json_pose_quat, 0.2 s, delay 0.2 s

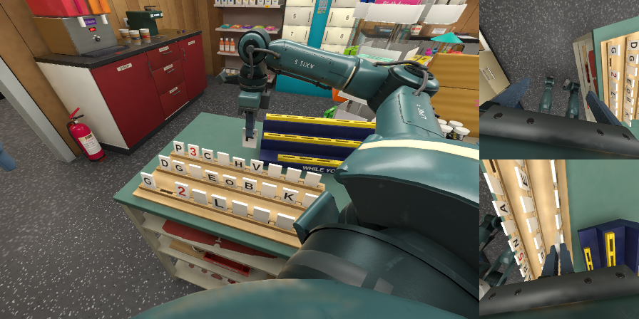R 402 -388 185, -1 3 -100, 56 -83 -3, 6. L 448 106 306, 0 0 -100, 0 -100 0, 110. Base. Head -43 41. Camera 91 -57 477, 55 -51 -66, -68 -73 0
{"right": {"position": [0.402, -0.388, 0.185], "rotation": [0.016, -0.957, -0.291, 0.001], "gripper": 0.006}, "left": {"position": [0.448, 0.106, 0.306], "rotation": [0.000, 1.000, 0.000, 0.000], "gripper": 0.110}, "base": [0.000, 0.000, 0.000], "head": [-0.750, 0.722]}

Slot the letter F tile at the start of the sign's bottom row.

{"right": {"position": [0.354, -0.495, 0.184], "rotation": [0.002, -0.950, -0.311, 0.002], "gripper": 0.000}, "left": {"position": [0.448, 0.106, 0.307]}}
